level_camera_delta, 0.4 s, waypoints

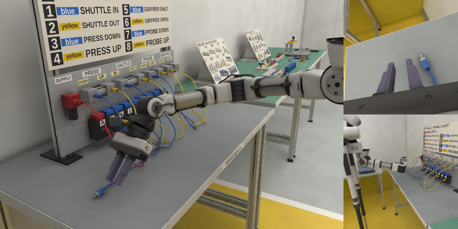R -165 423 693, -43 71 -57, -80 0 60, 23. Base. Camera 488, -1 33 94, 100 3 0

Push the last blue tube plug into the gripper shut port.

R451542528500487500500 B500500500
